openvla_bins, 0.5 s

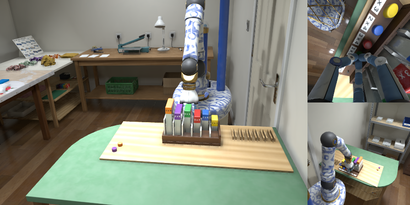R 166 84 1217, 2 97 22, -19 22 -96, 2, tips 0 -10 147, 7 3 144, -8 4 145. Base. Camera 596, -5 -92 -38

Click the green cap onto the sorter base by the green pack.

127 106 118 128 128 128 34 128 121 128 133 129 127 122 131 127 128 128 128
